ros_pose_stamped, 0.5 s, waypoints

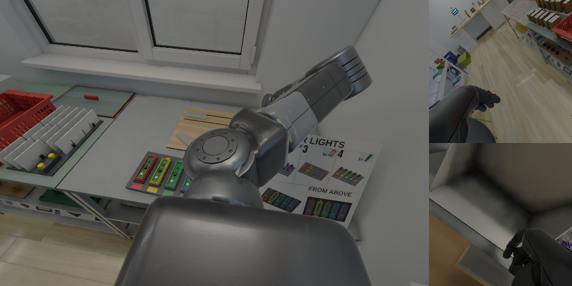R -150 -573 31, 0 0 -100, 1 100 0, 27, tips 16 18 106, 16 76 108, 7 43 74, -10 40 66, -21 39 60. L 516 139 525, 0 0 -100, -100 0 0, 96, tips 15 12 123, 21 -106 124, 4 -106 125, -13 -107 122, -28 -104 102. Base. Head -81 47. Camera 21 -81 601, 7 -67 -74, -99 -15 4
right_pose: {position: {x: -0.1504, y: -0.5732, z: 0.0309}, orientation: {x: 0.005, y: 1.000, z: 0.002, w: 0.001}}
right_gripper: {position: 0.0266}
right_thumb: {thumb_x: 0.0158, thumb_y: 0.0177, thumb_z: 0.1063}
right_index: {index_x: 0.0163, index_y: 0.0756, index_z: 0.1078}
right_middle: {middle_x: 0.0065, middle_y: 0.0430, middle_z: 0.0745}
right_ring: {ring_x: -0.0097, ring_y: 0.0401, ring_z: 0.0659}
right_little: {little_x: -0.0210, little_y: 0.0394, little_z: 0.0598}
left_pose: {position: {x: 0.5155, y: 0.1393, z: 0.5246}, orientation: {x: -0.707, y: 0.707, z: 0.001, w: 0.001}}
left_gripper: {position: 0.0960}
left_thumb: {thumb_x: 0.0151, thumb_y: 0.0120, thumb_z: 0.1231}
left_index: {index_x: 0.0211, index_y: -0.1057, index_z: 0.1242}
left_middle: {middle_x: 0.0040, middle_y: -0.1062, middle_z: 0.1253}
left_ring: {ring_x: -0.0125, ring_y: -0.1069, ring_z: 0.1215}
left_little: {little_x: -0.0281, little_y: -0.1044, little_z: 0.1022}
base: {forward: 0.0000, left: 0.0000, turn_left: 0.000}
head: {pan: -1.420, tilt: 0.819}

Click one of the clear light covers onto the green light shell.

right_pose: {position: {x: -0.1507, y: -0.5726, z: 0.0183}, orientation: {x: 0.005, y: 1.000, z: 0.002, w: 0.001}}
right_thumb: {thumb_x: 0.0157, thumb_y: 0.0178, thumb_z: 0.1063}
right_index: {index_x: 0.0164, index_y: 0.0757, index_z: 0.1078}
right_middle: {middle_x: 0.0065, middle_y: 0.0431, middle_z: 0.0746}
right_little: {little_x: -0.0208, little_y: 0.0394, little_z: 0.0600}
left_pose: {position: {x: 0.5157, y: 0.1392, z: 0.5246}, orientation: {x: -0.707, y: 0.707, z: 0.001, w: 0.000}}
base: {forward: 0.0001, left: 0.0001, turn_left: 0.000}
